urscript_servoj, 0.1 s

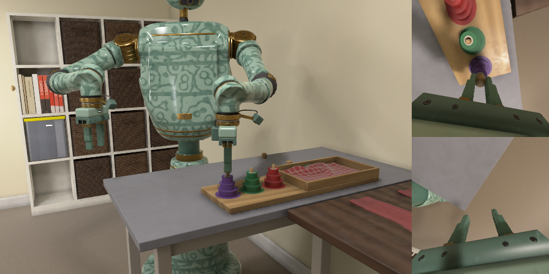R joints 58 47 -61 103 106 -118 13, 457 -258 926, 0 -1 -100, 97 -25 0, 50. L joints 62 14 -51 57 87 -115 -23, 580 165 884, -2 -1 -100, 100 -4 -2, 21. Torso joints 369. Base. Camera 1509 147 1155, -98 -4 -20, -4 100 -2
servoj([1.0171, 0.8261, -1.0651, 1.8027, 1.8426, -2.0549, 0.2230]) # right
rq_move(139) # right
servoj([1.0855, 0.2407, -0.8903, 0.9938, 1.5104, -2.0152, -0.4101]) # left
rq_move(206) # left
set_torso([0.369])
set_base([0.000, 0.000, 0.0000])

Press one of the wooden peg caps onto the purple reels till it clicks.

servoj([1.0175, 0.8245, -1.0652, 1.8000, 1.8425, -2.0551, 0.2218]) # right
servoj([1.0833, 0.2366, -0.8912, 0.9796, 1.4994, -1.9998, -0.4244]) # left
rq_move(253) # left
set_base([0.000, 0.000, -0.0003])
